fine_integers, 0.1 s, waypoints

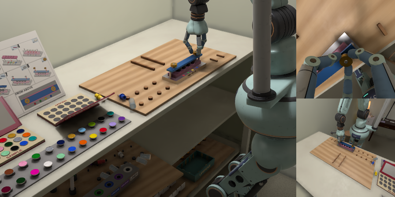R 357 -101 87, 0 0 -100, -97 -26 0, 23, tips 0 -19 146, 20 3 146, -13 15 146. Base. Camera -527 1275 779, 56 -66 -50, -77 -64 -1
35734,-10102,8659,-24939,19099,17,2276,0,-1863,14622,1977,250,14565,-1276,1486,14609,0,0,0

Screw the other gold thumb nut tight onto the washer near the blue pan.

35724,-10141,8757,-25389,18498,22,2348,0,-2032,14621,2070,483,14562,-1541,1494,14609,32,5,6
